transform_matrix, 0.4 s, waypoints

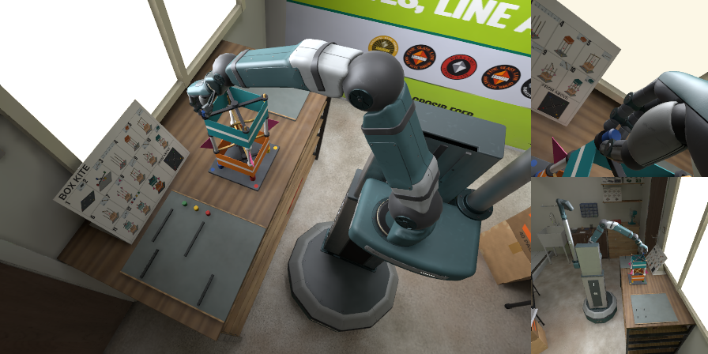R -39 -626 345, 3 -1 -100, -22 -98 0, 8, tips 16 36 124, 24 59 125, 6 58 125. Base. Camera 454 -184 1076, -43 -22 -88, -40 92 -3
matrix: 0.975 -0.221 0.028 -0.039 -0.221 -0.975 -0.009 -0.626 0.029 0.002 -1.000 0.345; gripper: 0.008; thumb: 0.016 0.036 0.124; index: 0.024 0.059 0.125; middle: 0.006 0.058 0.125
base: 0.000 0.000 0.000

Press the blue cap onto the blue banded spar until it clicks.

matrix: 0.975 -0.220 0.029 -0.039 -0.220 -0.975 -0.006 -0.625 0.030 0.000 -1.000 0.336; gripper: 0.000; thumb: 0.016 0.048 0.121; index: 0.023 0.054 0.124; middle: 0.006 0.052 0.123
